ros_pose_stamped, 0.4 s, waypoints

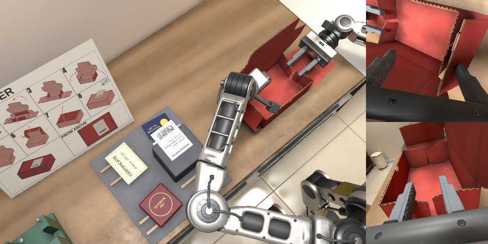R 470 -105 70, -7 98 -18, 100 7 2, 38. L 463 90 141, 10 -51 -85, -1 86 -52, 93. Camera 201 541 1059, 31 -23 -92, -59 -81 1
right_pose: {position: {x: 0.4696, y: -0.1049, z: 0.0701}, orientation: {x: -0.516, y: -0.567, z: -0.443, w: 0.465}}
right_gripper: {position: 0.0379}
left_pose: {position: {x: 0.4627, y: 0.0900, z: 0.1406}, orientation: {x: -0.020, y: 0.962, z: -0.267, w: 0.045}}
left_gripper: {position: 0.0928}

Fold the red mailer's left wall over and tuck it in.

right_pose: {position: {x: 0.4719, y: -0.1061, z: 0.0487}, orientation: {x: -0.527, y: -0.571, z: -0.436, w: 0.454}}
right_gripper: {position: 0.0373}
left_pose: {position: {x: 0.4677, y: 0.0343, z: 0.1417}, orientation: {x: -0.008, y: 0.951, z: -0.299, w: 0.073}}
left_gripper: {position: 0.1004}
